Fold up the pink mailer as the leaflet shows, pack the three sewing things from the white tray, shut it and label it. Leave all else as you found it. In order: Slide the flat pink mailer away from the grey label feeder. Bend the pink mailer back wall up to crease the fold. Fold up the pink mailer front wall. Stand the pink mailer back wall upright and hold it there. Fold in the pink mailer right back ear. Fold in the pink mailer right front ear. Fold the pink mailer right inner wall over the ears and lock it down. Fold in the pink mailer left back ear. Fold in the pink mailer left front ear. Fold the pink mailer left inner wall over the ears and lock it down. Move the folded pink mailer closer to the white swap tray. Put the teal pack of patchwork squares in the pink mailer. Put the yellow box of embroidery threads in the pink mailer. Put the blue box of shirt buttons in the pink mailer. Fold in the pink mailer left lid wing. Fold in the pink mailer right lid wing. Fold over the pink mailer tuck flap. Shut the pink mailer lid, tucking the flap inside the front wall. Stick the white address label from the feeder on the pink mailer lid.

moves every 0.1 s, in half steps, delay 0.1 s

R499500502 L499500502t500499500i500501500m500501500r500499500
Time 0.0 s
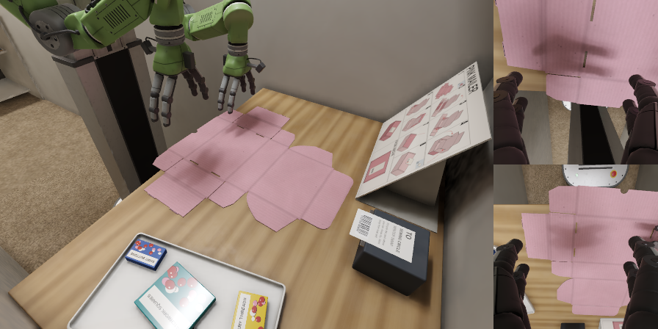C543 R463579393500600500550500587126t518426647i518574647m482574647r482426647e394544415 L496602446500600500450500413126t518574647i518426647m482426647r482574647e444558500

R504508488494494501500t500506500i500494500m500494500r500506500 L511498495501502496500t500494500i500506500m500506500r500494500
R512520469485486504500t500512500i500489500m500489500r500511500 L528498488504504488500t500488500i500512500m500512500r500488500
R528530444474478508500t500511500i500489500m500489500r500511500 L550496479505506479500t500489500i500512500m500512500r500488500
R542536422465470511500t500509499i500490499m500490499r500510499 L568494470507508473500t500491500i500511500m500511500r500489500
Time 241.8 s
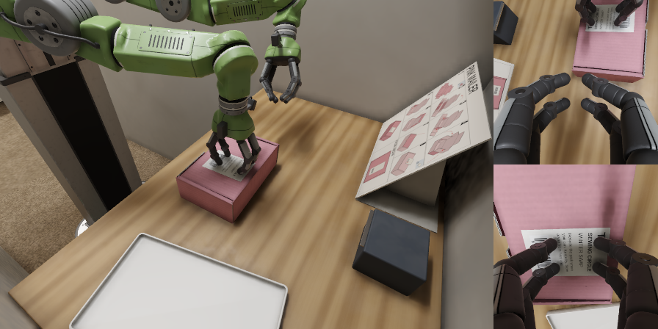C543 R496604370500600500587500450044t518470647i518531647m482530647r482470647e419529377 L526581410494580441409520537013t518515647i518485646m482485647r482515647e453535460

Ri500499500m500499500 L496496499500500500500
hold
L496498499
R498484499t500494500i500505500m500505500r500495500 Lt500506500i500494500m500494500r500505500
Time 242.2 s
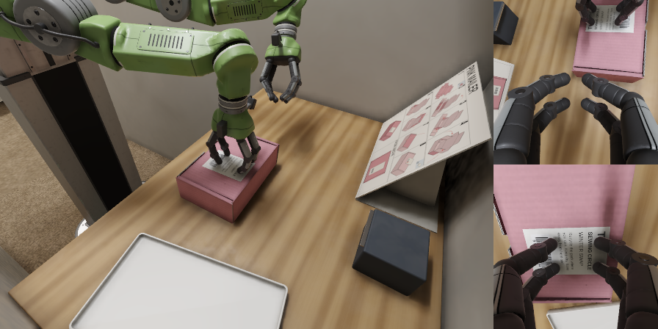C543 R495603370500600500587500450044t518470647i518530647m482530647r482470647e419529377 L525581410494580441409520537013t518515647i518485646m482485647r482515647e453535460

R497460498t500489500i500511500m500511500r500489500 Lt500511500i500489500m500489500r500511500
R491442491504502495500t500484500i500516500m500516500r500484500 Lt500516500i500484500m500484500r500516500
R482442480509502487500t500487500i500514500m500514500r500486500 Lt500517500i500482500m500482500r500518500
R475450467515502479500 Lt500517500i500481500m500482500r500518500
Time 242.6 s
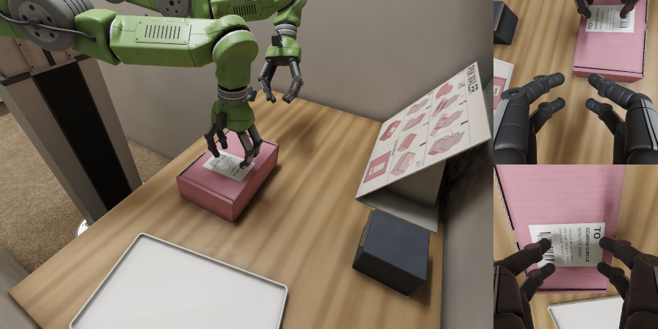C543 R495596370501600501586500450064t518459647i518540647m482539647r482461647e417527377 L526581410493580441409520537034t518525647i518476647m482476647r482524647e453535460

R468462455519504477500 Lt500517500i500482500m500482500r500518500
R467470449522504474500
R466474448522504474500 Li500493500
R464478447522504474500
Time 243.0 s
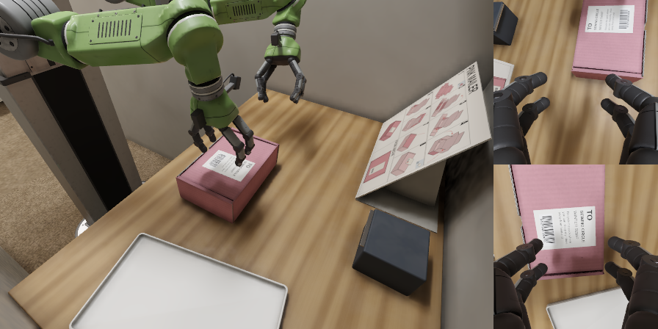C543 R490587361519597514584491447080t518452647i518548647m482548647r482452647e404530372 L525581410493580441409520537075t518546647i518455647m482455647r482545647e453535460

R464478447522504474500
R465480450522504474500
R468480455519504477500
R475484462516502482500
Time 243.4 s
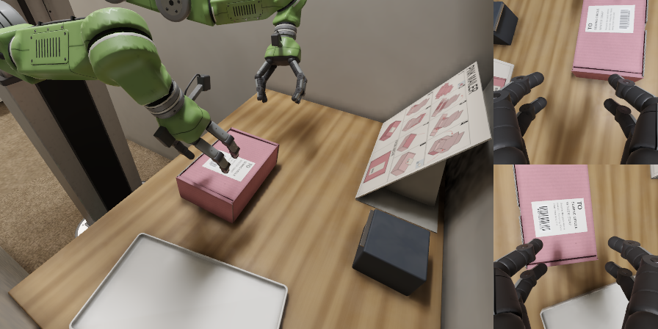C543 R484583351538588528580484442080t518452647i518548647m482548647r482452647e391534368 L525581410493580441409520537079t518548647i518452647m482452647r482548647e453535460

R481488472512502484500
R487494483507502490500
R493498493
hold
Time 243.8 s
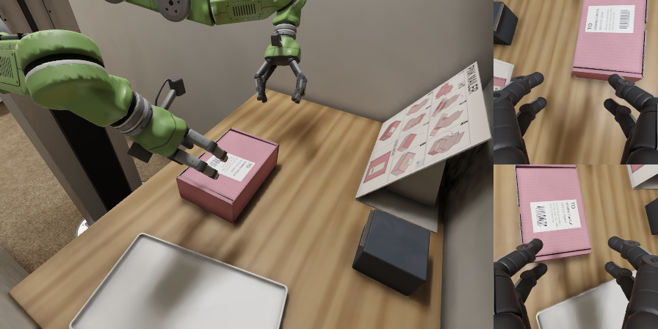C543 R480580344548580535577480439080t518452647i518548647m482548647r482452647e386535366 L525581410494580441409520537079t518548647i518452647m482452647r482548647e453535460

R497498500500500500500
R499498502e503508500 Le503498500
hold
hold
